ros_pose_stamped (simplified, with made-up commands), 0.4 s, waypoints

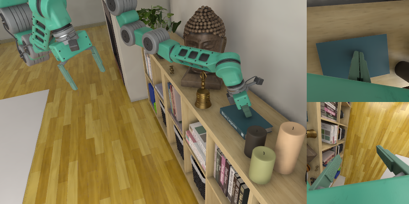R 476 30 942, 6 20 -98, 49 -86 -14, 104. L 589 587 685, 15 36 -92, 93 -37 1, 0. Camera 1209 98 1272, -82 16 -55, 26 96 -11
right_pose: {position: {x: 0.4756, y: 0.0300, z: 0.9423}, orientation: {x: -0.963, y: -0.249, z: -0.054, w: 0.089}}
right_gripper: {position: 0.1040}
left_pose: {position: {x: 0.5894, y: 0.5873, z: 0.6851}, orientation: {x: -0.811, y: -0.551, z: -0.167, w: 0.107}}
left_gripper: {position: 0.0000}

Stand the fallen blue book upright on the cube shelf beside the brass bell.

right_pose: {position: {x: 0.4739, y: 0.0277, z: 0.9422}, orientation: {x: -0.963, y: -0.249, z: -0.053, w: 0.088}}
left_pose: {position: {x: 0.5777, y: 0.5155, z: 0.6692}, orientation: {x: -0.812, y: -0.555, z: -0.151, w: 0.102}}
left_gripper: {position: 0.0004}
